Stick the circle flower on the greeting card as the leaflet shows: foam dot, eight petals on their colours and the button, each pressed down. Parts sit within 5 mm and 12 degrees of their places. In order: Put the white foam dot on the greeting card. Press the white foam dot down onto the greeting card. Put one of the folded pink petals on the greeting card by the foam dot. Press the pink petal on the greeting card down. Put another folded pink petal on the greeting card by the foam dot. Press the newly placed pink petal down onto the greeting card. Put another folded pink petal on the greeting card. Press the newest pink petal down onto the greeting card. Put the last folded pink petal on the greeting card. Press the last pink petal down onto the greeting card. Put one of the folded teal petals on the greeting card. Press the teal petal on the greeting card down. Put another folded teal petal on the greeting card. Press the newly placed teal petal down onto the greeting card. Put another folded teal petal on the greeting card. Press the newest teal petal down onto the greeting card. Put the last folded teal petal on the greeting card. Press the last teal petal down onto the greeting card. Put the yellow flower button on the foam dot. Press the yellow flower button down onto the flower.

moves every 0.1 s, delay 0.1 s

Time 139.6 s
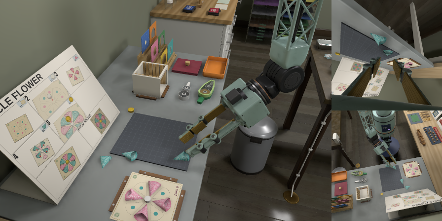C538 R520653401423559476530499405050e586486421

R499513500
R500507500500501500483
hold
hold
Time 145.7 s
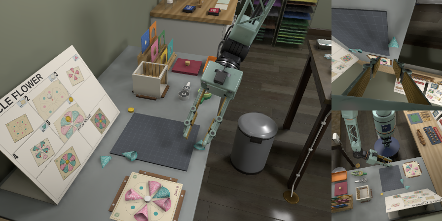C538 R529648411462555425592513463050e595494439

R509502511500493500500
R503502503
hold
hold
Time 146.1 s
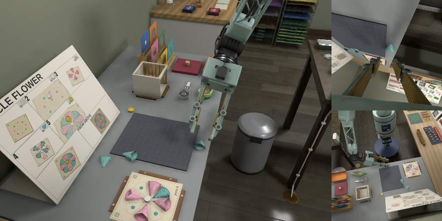C538 R531648414467555423594513469050e595496441

R499508498499499500500
R499517497498499501500
R499522498
R500519498499500500500
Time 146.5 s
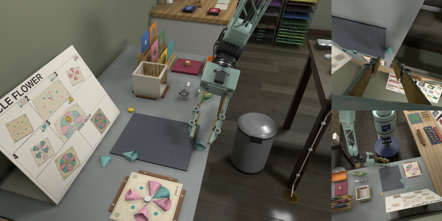C538 R531654413468553422594513470050e592502444

R500513499
R500507499500500500483
R500502500
hold
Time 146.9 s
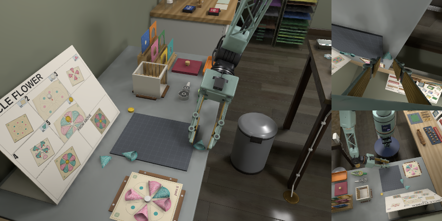C538 R531658412468552421595513470041e591506445

hold
R500499500
R500496500
R500492500500500500494
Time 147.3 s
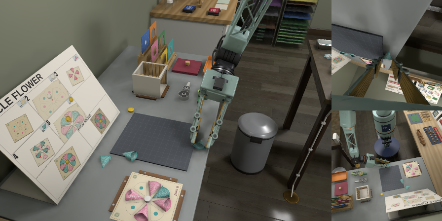C538 R531658412468553421594513470038e591505445

R497486497500501500500
R493482492500503500500
R484483481499507499500
R474486471498511499500
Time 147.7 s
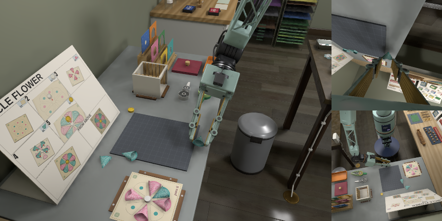C538 R528651409464553423593512465038e592498440

R466492461497514498500
R462496457497516499500
R460499455497518499500
R460500454497519499500
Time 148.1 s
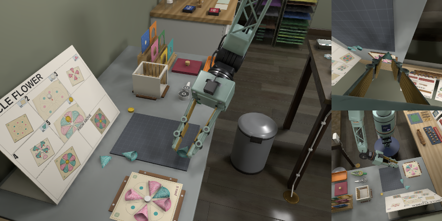C538 R511648390449551431583507445038e583493426

R460500455497519499500
R460501455498518500500
R460501454498518500500
R461503455497519500500
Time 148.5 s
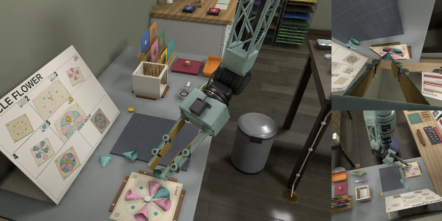C538 R496649373436550442569504427038e575492411

R464505459497517500500
R470506466498514501500
R480505477499510501500
R490503488500506501500
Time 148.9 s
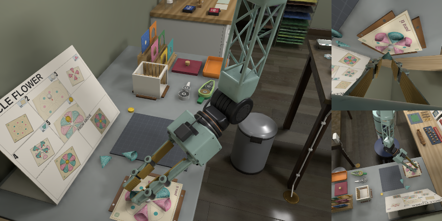C538 R481651356424549456550500413038e562493387

R496501496
hold
hold
hold
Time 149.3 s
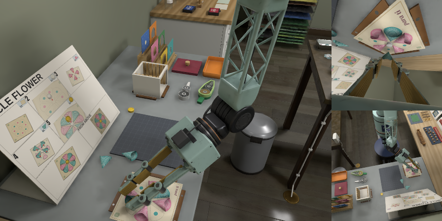C538 R480651355423548458548500412038e561494385

R501506499
R501512499
R500513500499500501500
R500510500
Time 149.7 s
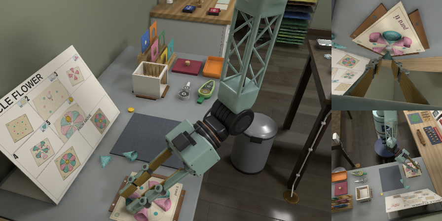C538 R480654355423548458548500413038e560496385

R500506500
R500503500500500500510
R500501500500500500507
hold
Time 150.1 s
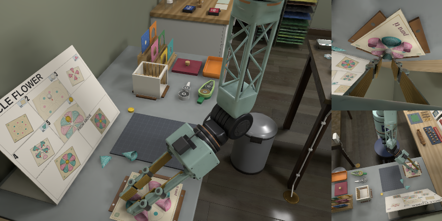C538 R480657355423547457549500413042e558500387

R500500500
hold
R500498500
R500496501501500499500
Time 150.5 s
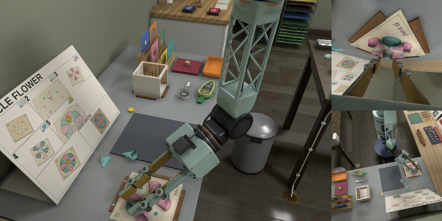C538 R480657355423547457549500413045e558500387

R499494507502500496500
R498494513503500494500
R497497518505500492500
R497501518505500491500
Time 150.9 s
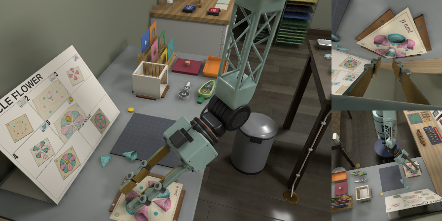C538 R479655360427554459549500413045e562493387

R498504511504500493500
R499505504
R500505499
R500503500
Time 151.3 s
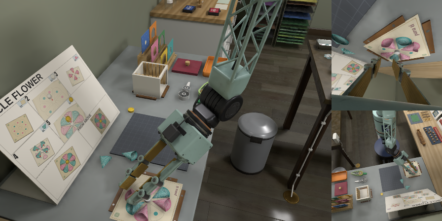C538 R479656362430560461549500413045e564491386

R500503500
hold
hold
R500498500
R500493500
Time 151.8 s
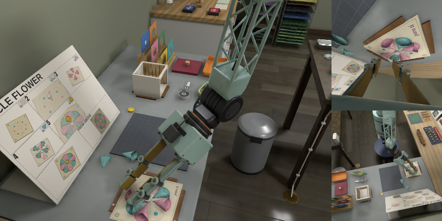C538 R479656363430560461549499413045e564491386

R500486502500502500500
R500482507500505500505
R500483518500511501500
R500488528500518501500
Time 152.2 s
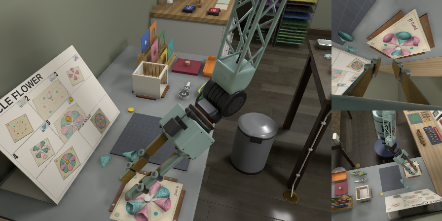C538 R479649366427559467541499409049e568485385

R500494535500523501500
R501497540501527502500
R501500543501529502500
R501501543501529501500
